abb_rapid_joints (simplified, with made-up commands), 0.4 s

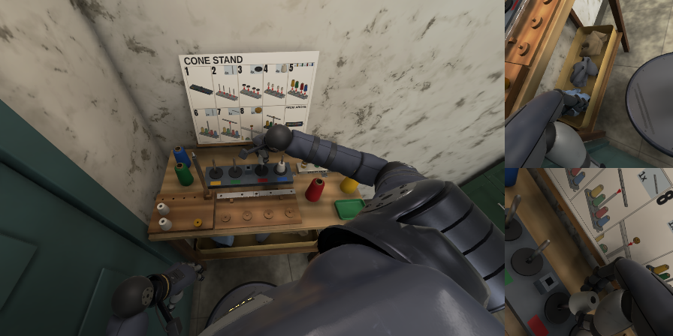R joints 17 54 -29 118 24 -78 45, 497 -332 111, -1 -14 -99, 99 -14 1, 24, tips 15 26 124, 24 66 125, 6 65 125, -10 43 56, -22 42 51. L joints -15 14 -25 123 20 -88 -38, 267 97 -22, -13 25 -96, -34 90 28, 96, tips 15 12 123, 21 -106 124, 4 -106 125, -13 -107 122, -28 -104 102. Torso joints 736. Base. Head -33 52. Camera 113 -40 661, 52 -33 -79, -54 -84 0
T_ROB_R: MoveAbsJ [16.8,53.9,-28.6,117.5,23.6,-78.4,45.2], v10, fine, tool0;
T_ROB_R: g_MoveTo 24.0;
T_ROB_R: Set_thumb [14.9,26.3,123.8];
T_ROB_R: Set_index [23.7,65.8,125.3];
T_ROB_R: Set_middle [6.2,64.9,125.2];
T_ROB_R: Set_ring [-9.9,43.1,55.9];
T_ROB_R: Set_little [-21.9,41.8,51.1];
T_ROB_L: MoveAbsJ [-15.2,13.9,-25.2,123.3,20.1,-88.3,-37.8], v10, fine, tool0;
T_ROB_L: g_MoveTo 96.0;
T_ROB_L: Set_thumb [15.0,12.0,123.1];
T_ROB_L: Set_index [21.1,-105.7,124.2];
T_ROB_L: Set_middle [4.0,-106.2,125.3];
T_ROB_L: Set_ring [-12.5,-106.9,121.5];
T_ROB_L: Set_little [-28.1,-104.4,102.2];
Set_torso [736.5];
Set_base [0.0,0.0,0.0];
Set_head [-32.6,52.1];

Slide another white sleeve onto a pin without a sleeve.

T_ROB_R: MoveAbsJ [13.0,51.2,-30.6,112.4,18.1,-71.9,46.1], v150, fine, tool0;
T_ROB_R: g_MoveTo 8.5;
T_ROB_R: Set_thumb [15.2,33.7,122.1];
T_ROB_R: Set_index [23.1,61.6,124.2];
T_ROB_R: Set_middle [6.2,61.6,124.2];
T_ROB_R: Set_ring [-10.0,43.3,55.6];
T_ROB_R: Set_little [-21.5,41.9,51.2];
Set_head [-32.4,52.1];
